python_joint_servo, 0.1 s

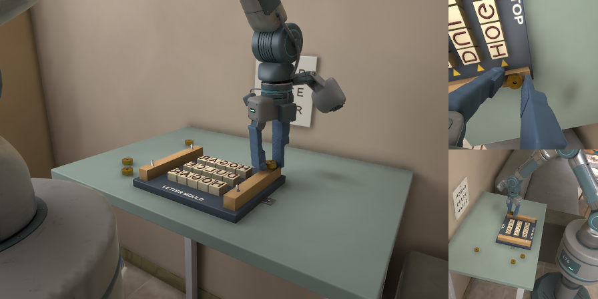R joints 63 36 108 -2 32 103, 276 -485 57, 2 -7 -100, 28 -96 7, 35. Torso joints 151. Base. Camera -348 -220 311, 92 -22 -32, -22 -97 2
arm.servo_j([1.093, 0.621, 1.881, -0.032, 0.566, 1.791])
arm.gripper.move(0.035)
torso.move(0.151)
base.move(0.000, 0.000, 0.000)

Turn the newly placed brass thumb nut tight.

arm.servo_j([1.097, 0.623, 1.880, 0.040, 0.568, 1.187])
